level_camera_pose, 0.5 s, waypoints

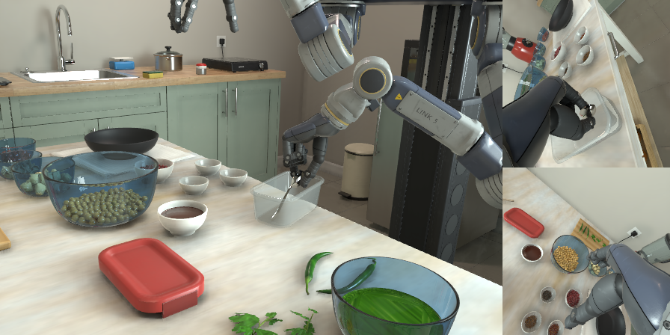R -80 9 915, 0 100 0, -78 0 -62, 96, tips 15 -12 123, 21 106 124, 4 106 125, -13 107 122, -28 104 102. L 103 292 844, -11 98 -17, 83 0 -56, 0, tips 15 -38 123, 17 -52 124, 7 -45 63, -10 -43 56, -22 -42 51. Camera 350, 1 30 95, 100 -3 0
R480502479500600500422500438096t500500500i500500500m500500500r500500500l500500500 L526573461489598483583500444000t500500500i500500500m500500500r500500500l500500500

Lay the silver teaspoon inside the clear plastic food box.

L526576461489598483583500444000t500501500i500499500l501501500
